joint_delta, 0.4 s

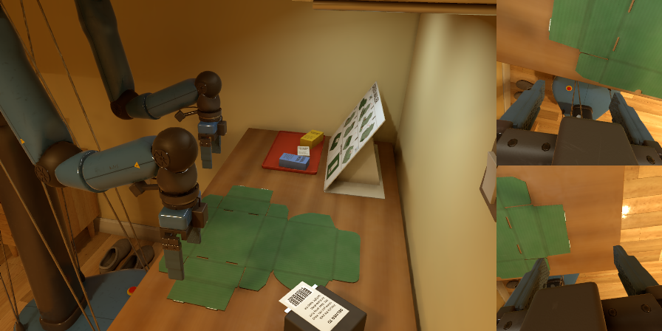R joints 17 20 95 0 -115 -16, 521 -346 174, 0 0 -100, 0 -100 0, 94. L joints -14 5 110 0 -115 14, 442 127 144, 0 0 -100, 0 -100 0, 94. Torso joints 730. Base. Camera 749 -902 679, -16 87 -47, 98 19 0

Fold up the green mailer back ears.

R502500498501501498500 L498501499500500502500 B558586396
